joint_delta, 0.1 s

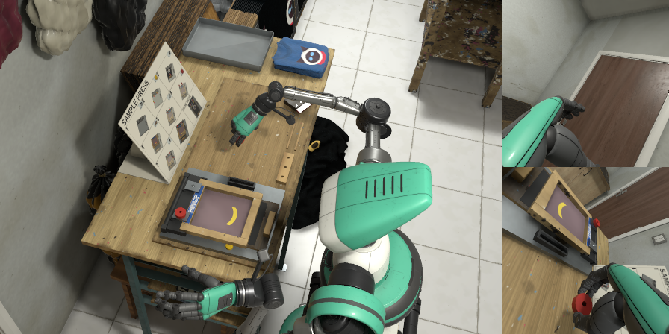R joints 127 90 -111 100 113 -62 -68, 503 -416 117, 34 -16 -93, 41 91 -1, 26, tips 15 25 124, 24 65 125, 6 67 125, -10 43 56, -22 42 51. L joints 57 14 8 144 -11 -93 67, 450 325 457, 99 -12 -9, -15 -89 -44, 96, tips 15 12 123, 21 -106 124, 4 -106 125, -13 -107 122, -28 -104 102. Torso joints 221. Base. Camera 166 878 1640, 14 -61 -78, -96 -26 4

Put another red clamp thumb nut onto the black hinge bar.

R480417511475544507488485t503528491i498487496m499487495r500500500l501499500 L500500500500501501500500 B500500500
